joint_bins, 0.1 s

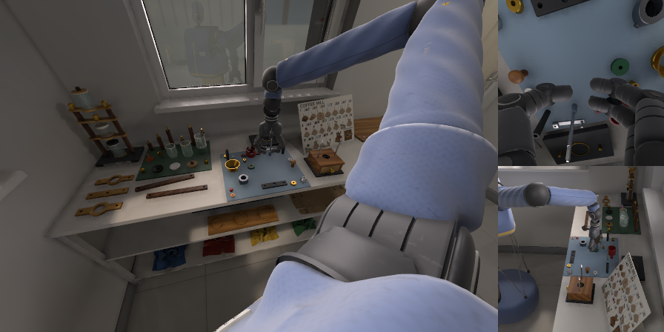R joints -25 119 9 115 -63 16 84, 589 -596 105, -1 0 -100, 73 69 -1, 22, tips 0 -23 158, 15 22 160, -15 22 160. Torso joints 585. Base. Camera 118 -62 628, 57 -48 -66, -65 -76 0

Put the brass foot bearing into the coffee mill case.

118 134 135 125 132 129 135 38 128 128 128 128 128 128 128 128 128 128 128 128 128
